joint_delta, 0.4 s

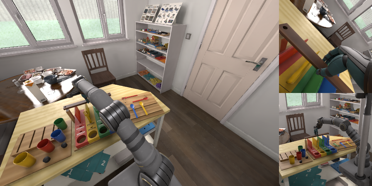R joints -20 41 -9 57 -6 51 21, 644 137 175, -7 0 -100, 99 -8 -7, 23, tips 14 18 106, 18 54 104, 4 54 104. Torso joints 477. Base. Head -33 39. Camera 11 112 660, 65 -43 -63, -55 -83 0

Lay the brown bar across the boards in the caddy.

R498504499522498474505485t501508499i500495499m500496498 B500500500
